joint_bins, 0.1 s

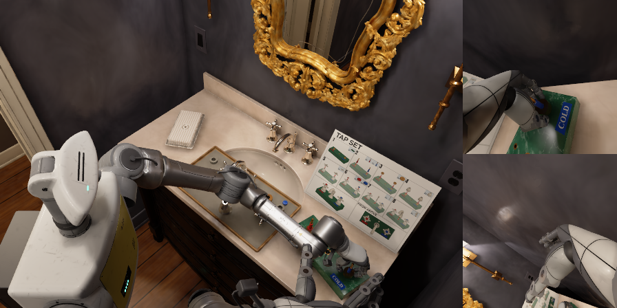R joints 60 33 -2 139 36 -101 122, 582 -145 688, 50 85 -13, 86 -51 -3, 104, tips 9 -10 133, 25 112 135, 7 113 135, -11 113 131. L joints 50 26 -52 71 30 -58 43, 792 132 71, -1 0 -100, -99 16 1, 35, tips 14 -25 134, 26 -77 135, 7 -76 135, -11 -45 61. Torso joints 920. Base. Camera 402 -435 1288, -1 67 -74, 100 0 -1

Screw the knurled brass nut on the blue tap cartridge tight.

128 128 128 128 128 128 128 255 128 128 128 128 128 128 128 128 128 128 128 128 130 116 133 117 109 106 163 90 128 128 128 127 128 128 128 128 128 128 129 132 128 128 128 128
